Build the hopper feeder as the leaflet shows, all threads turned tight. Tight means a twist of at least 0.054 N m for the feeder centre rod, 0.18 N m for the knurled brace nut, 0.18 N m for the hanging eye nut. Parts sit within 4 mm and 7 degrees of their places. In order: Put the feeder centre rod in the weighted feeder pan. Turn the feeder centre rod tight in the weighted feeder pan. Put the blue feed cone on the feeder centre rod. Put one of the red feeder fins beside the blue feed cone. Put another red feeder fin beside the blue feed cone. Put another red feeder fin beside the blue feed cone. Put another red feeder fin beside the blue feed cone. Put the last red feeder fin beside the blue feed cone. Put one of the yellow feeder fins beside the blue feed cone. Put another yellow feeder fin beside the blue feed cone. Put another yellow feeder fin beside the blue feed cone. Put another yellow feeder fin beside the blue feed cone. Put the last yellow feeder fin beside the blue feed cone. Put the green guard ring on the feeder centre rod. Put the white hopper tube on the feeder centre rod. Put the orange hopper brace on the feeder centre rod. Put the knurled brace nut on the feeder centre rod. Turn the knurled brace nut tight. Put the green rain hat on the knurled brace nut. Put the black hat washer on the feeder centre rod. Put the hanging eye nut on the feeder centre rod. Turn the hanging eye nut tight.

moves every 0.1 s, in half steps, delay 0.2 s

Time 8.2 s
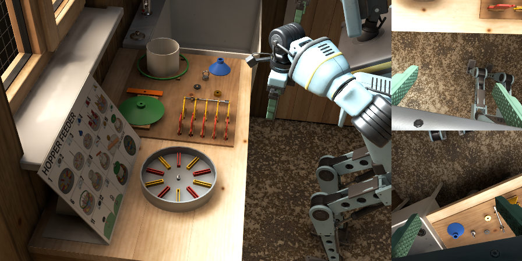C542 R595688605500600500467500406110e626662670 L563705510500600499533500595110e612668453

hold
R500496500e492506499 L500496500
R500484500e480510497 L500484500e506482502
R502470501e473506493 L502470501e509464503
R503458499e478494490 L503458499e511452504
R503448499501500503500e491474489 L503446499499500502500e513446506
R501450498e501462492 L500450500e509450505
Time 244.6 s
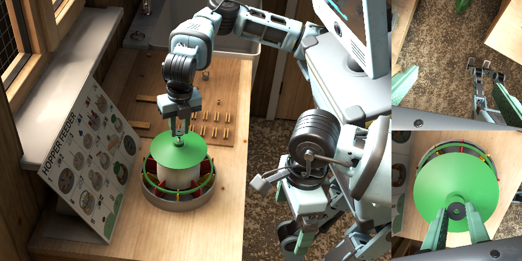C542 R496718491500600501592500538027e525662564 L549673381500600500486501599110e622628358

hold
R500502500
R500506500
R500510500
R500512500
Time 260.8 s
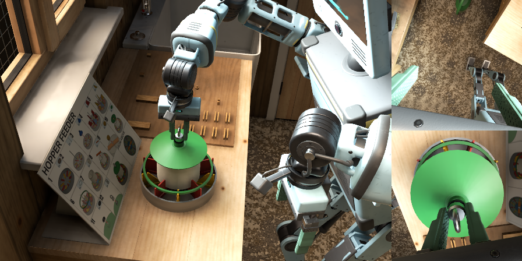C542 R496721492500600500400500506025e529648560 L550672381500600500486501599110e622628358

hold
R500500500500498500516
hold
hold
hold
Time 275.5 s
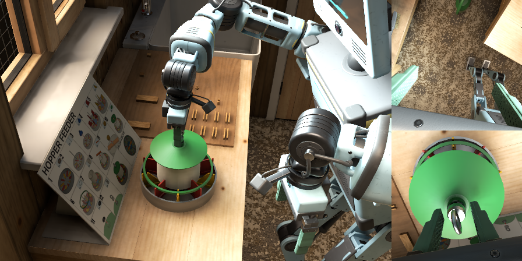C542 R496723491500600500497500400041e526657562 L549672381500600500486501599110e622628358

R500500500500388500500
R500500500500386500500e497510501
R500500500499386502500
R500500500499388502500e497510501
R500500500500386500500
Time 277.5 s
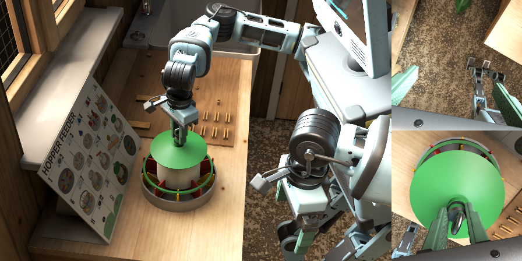C542 R496723491500600500439500579025e524668563 L549672381500600500486500599110e622628358

R499500502500584500500e501494503
R500500500501608498500
R500500500501612498500e502492501
R500500500500614500500
R500500500500614500500e502490501
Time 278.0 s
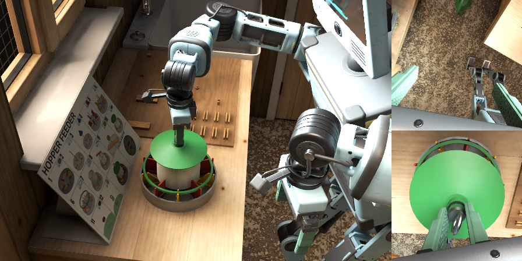C542 R496723491500600500496500600025e524667563 L549672381500600500486501599110e622628358

R500500500500614500500
R500500500501612498500e503486499
R500500500501612498500
R501500498500614500500
R501500498500614500500e501488496
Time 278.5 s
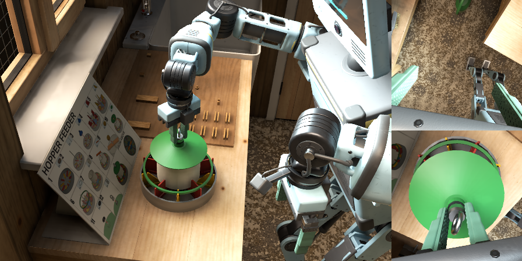C542 R496723492500600500585500553025e524665563 L549672381500600500486501599110e622628358

R499500497501614498500
R499500497499614497500e503488499
R499500497498614499500
R498500499500614500500e503484497
R498500499500614500500
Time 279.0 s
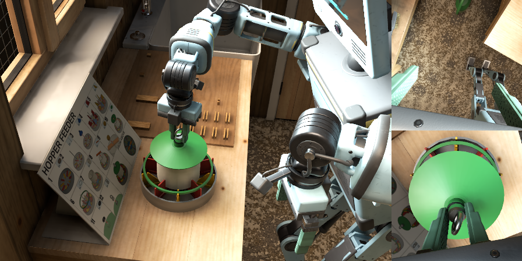C542 R496723492500600500588500452025e525662563 L550672381500600500486501599110e622628358

R496500499500614500500e503486497
R496500499498612499500
R496500499498612499500e504484499
R496500499500614500500
R496500499500614500500e504484495
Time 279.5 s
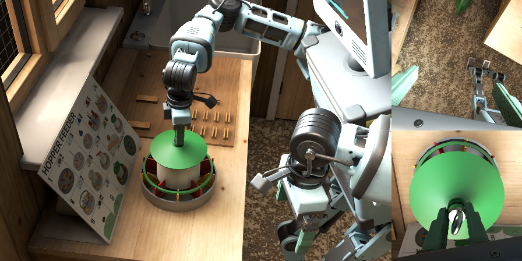C542 R496723491500600500502500400025e526658562 L550672381500600500486501599110e622628358

R497500501500614500500
R497500501500614500500e506480496
R497500501500614500500
R497500501500614500500e506478494
R497500501501610498500
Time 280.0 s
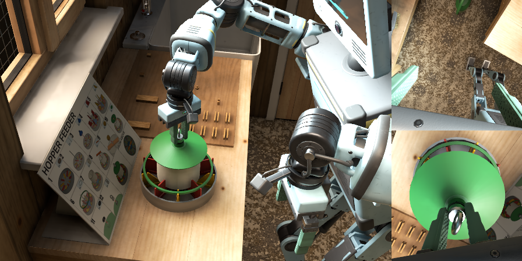C542 R496723491500600500414500449025e527654561 L549672381500600500486501599110e622628358

R497500501501576498500
R499500502500532500500
hold
hold
R499500502500498500516
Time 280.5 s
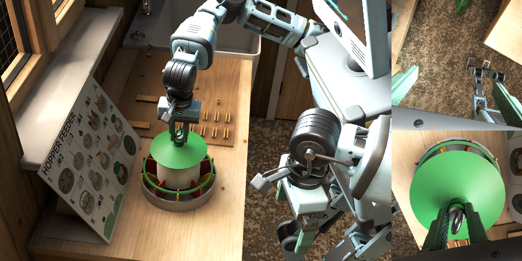C542 R496723491500600500401500513025e528650560 L549672381500600500486500599110e622628358

hold
R500500500500500500500
hold
R501500498500496500500
R500500500500460500500e500500500
R500498500500416500500
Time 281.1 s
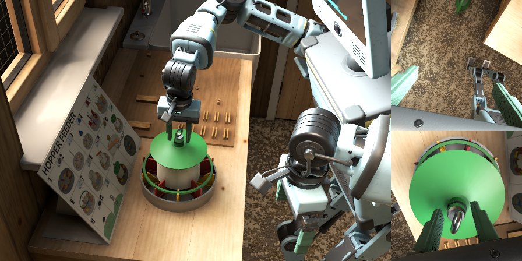C542 R496723491500600500401500513041e528650560 L549672381500600500486501599110e622628358

R500498500500390500500
R499498502499384502500e494520506
R499498502499384502500
R500496500499384502500e496514505
R500500500502384501500
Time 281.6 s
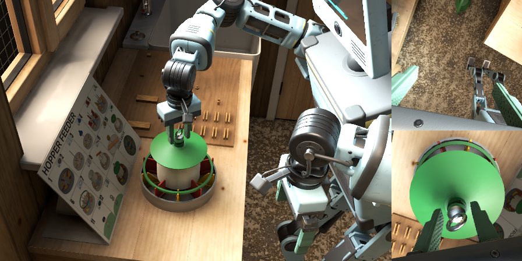C542 R496722491500600500418500442041e527654561 L549672381500600500486501599110e622628358

R500498500500384500500e496514501
R500496500500384500500
R500498500499384502500e498512506
R500498500499384502500
R500498500500384500500
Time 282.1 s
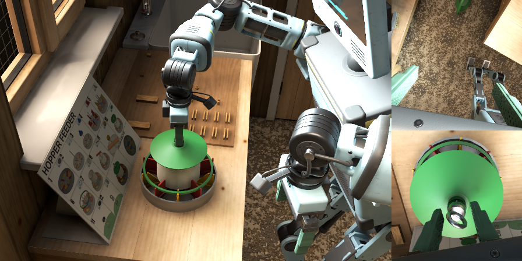C542 R496722491500600500513500401041e526658562 L549672381500600500486500599110e622628358

R500498500502384501500e498508499
R500498500499384502500
R501498498499384502500
R500500500500384500500e498510499
R500496500502384501500
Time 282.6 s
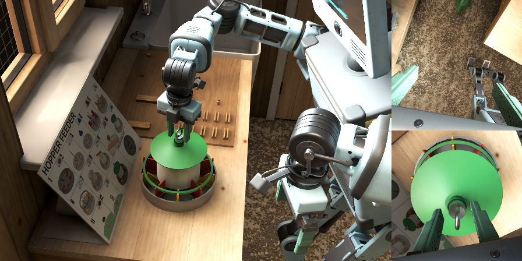C542 R496721491500600500593500464041e525661563 L549672381500600500486500599110e622628358

R500496500499382502500
R500500500500384500500e497510501
R499498502500384500500
R500496500499384502500
R500494500499384502500e500504500
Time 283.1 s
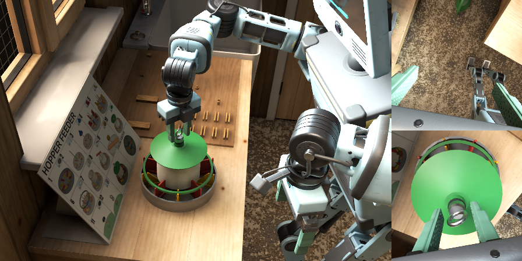C542 R496720491500600500575500566041e525664563 L549673381500600500486501599110e622628358

R500498500499384502500
R500498500499384502500e499502497
R500502500500384500500
R500496500500386500460
R500498500500422500500
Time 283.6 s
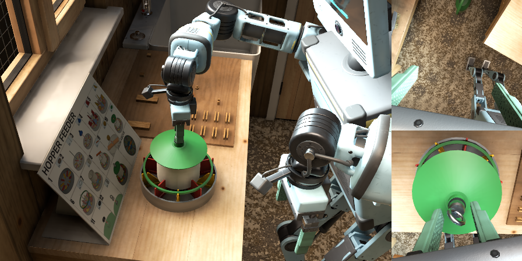C542 R496720491500600500478500597041e524666564 L549673381500600500486501599110e622628358

R500500500499468502500
hold
R500500500500500500500
hold
R499500502500504500500
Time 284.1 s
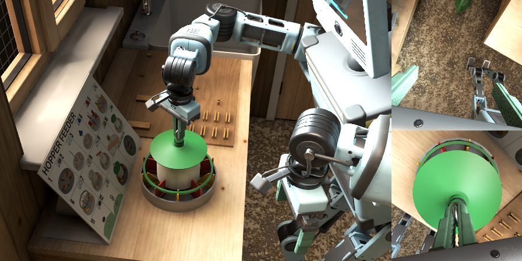C542 R496719491500600500428500570006e524668564 L549672381500600500486501599110e622628358

R499500502501538498500e501490498
R499500502501580498500
R499500502501604498500
R500500500501610498500e501488496
R500500500501610498500
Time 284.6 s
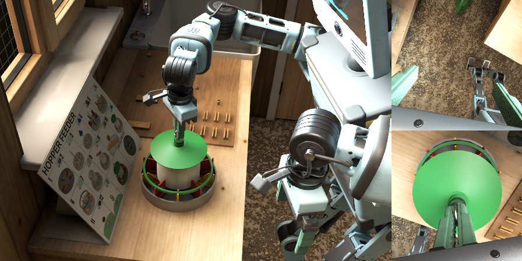C542 R496719491499600500460500592006e524667564 L550672381500600500486500599110e622628358

R500500500499610497500
R500500500499610497500e502490501
R500500500499610497500
R500500500499610497500
R500500500499610497500e502492501
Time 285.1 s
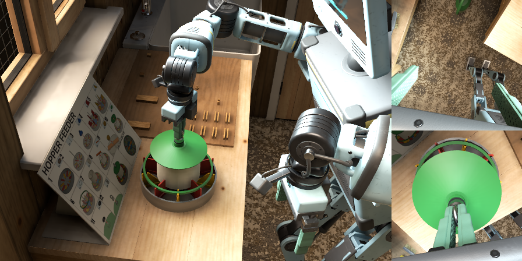C542 R496719491499600500558500582006e524664563 L549673381500600500486501599110e622628358

R498500499499612497500
R498500499498612499500e504486501
R498500499498610499500
R498500499498610499500
R498500499498610499500e504486501
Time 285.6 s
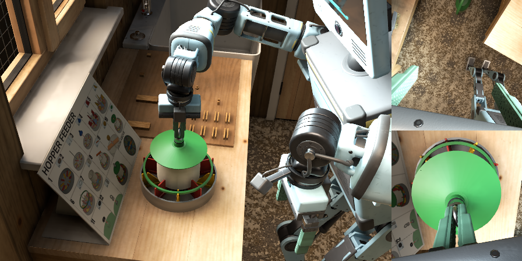C542 R496720491500600501600500492006e525662563 L550672381500600500486501599110e622628358

R498500499498610499500
R498500499498610499500
R498500499498610499500e504486501
R498500499500592500500
R498500499500570500500
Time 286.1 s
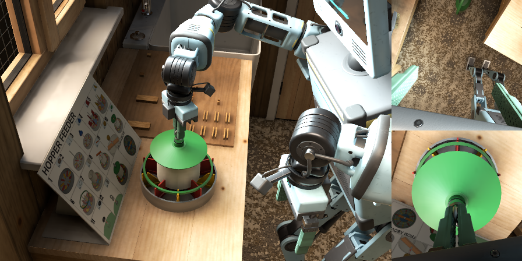C542 R496720491500600500546500411006e526659562 L550672381500600500486501599110e622628358

R498500499500556500500
R498500499498552499500
R498500499498536499500e503490499
R498500499500516500500
R497500501500506500500
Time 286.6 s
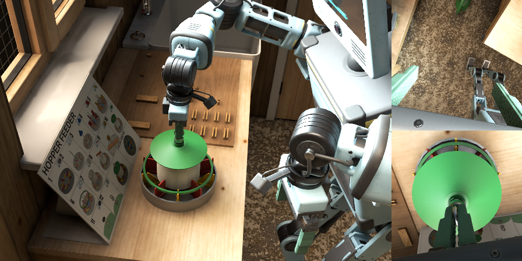C542 R496720491500600500488500401006e526656562 L550672381500600500486501599110e622628358

hold
R498500499498502499535
hold
hold
hold
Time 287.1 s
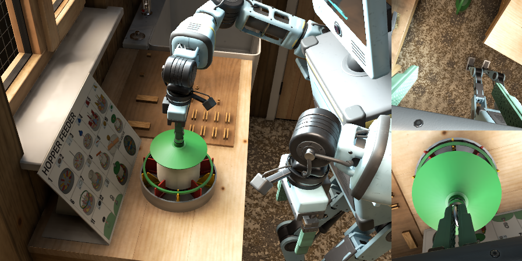C542 R496719491500600500485500401014e526655562 L550672381500600500486501599110e622628358

hold
hold
R499498502
R499482502
R502462501
R508440503
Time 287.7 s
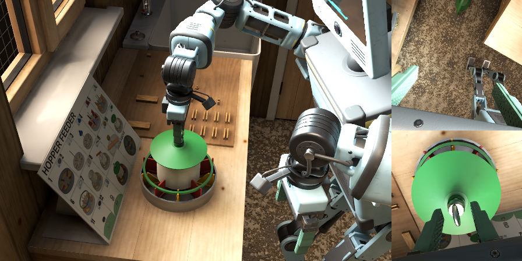C542 R496719491500600500485500401041e526655562 L549672381500600500486501599110e622628358

R516426508
R543434523
R572454537e530464556
R590468547
R592472548
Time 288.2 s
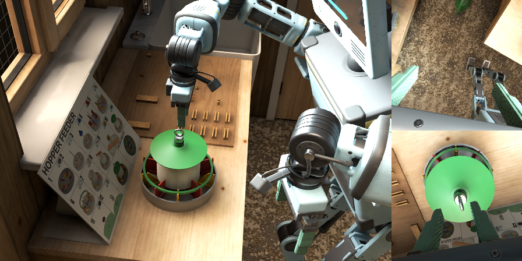C542 R500704494500600500484500401041e530649566 L549672381500600500486500599110e622628358

R578482539
R556486529
R532492517
hold
hold
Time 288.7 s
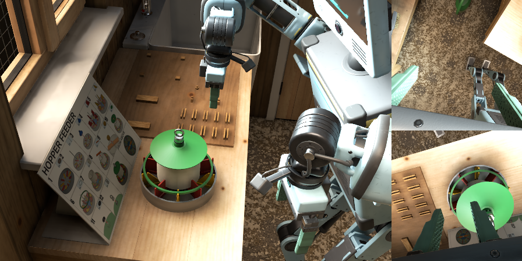C542 R521698505500600499484499401041e537643581 L550672381500600500486500599110e622628358

hold
hold
hold
hold
hold
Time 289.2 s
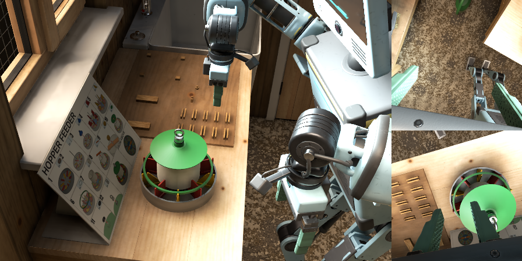C542 R522697505500600500484500401041e538643581 L549672381500600500486500599110e622628358

hold
hold
hold
hold
hold
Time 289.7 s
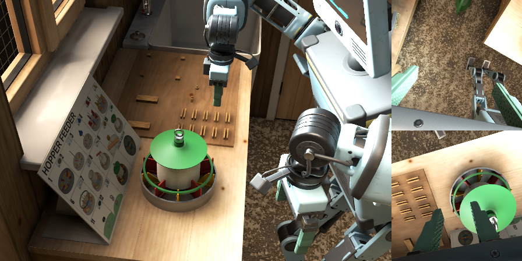C542 R522697505500600500484500401041e538643581 L549672381500600500486501599110e622628358

done
